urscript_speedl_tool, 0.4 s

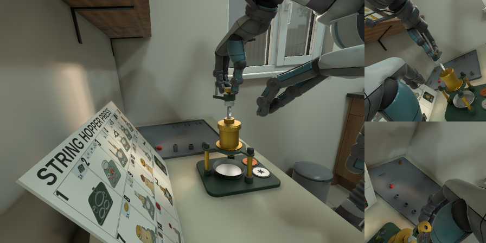R 130 54 467, -1 100 0, -33 -1 94, 18, tips 21 39 153, 34 77 155, 9 78 154. L 198 109 251, -27 90 35, 54 45 -71, 119, tips 21 14 152, 30 -130 154, 6 -130 154. Base. Camera 344, -2 30 95, 100 7 0

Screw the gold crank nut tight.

speedl(in_tool([0.001, -0.001, -0.001, 0.00, -0.01, -0.50]), a=5) # right
rq_move(214) # right
set_thumb([-0.007, -0.034, 0.010]) # right
set_index([0.004, 0.023, 0.006]) # right
set_middle([0.000, 0.017, 0.005]) # right
speedl(in_tool([0.000, 0.000, 0.000, 0.00, 0.00, 0.00]), a=5) # left
rq_move(0) # left
set_thumb([0.000, 0.000, 0.000]) # left
set_index([0.000, 0.000, 0.000]) # left
set_middle([0.000, 0.000, 0.000]) # left
set_base([0.000, 0.000, 0.000])
